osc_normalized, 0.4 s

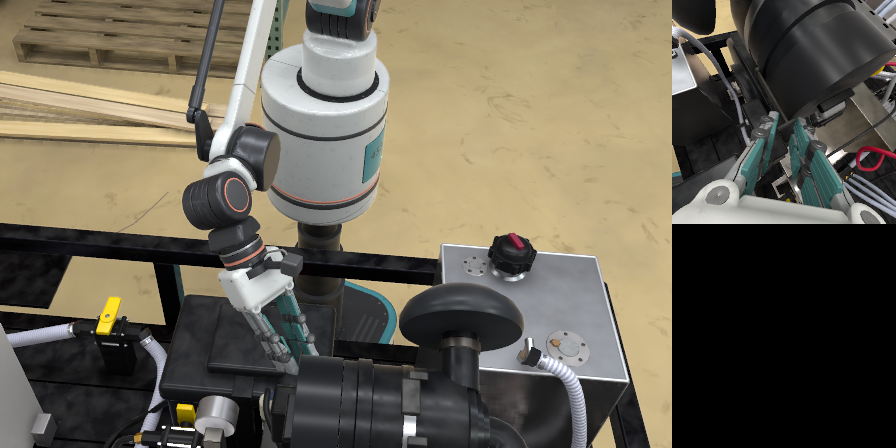R 269 -723 1170, 57 -23 -79, -36 -93 1, 24. Camera 529 -1263 2039, -25 66 -71, 92 40 5

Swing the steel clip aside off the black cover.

[-0.022, 0.196, 0.009, -0.004, -0.002, 0.001, 1.00]
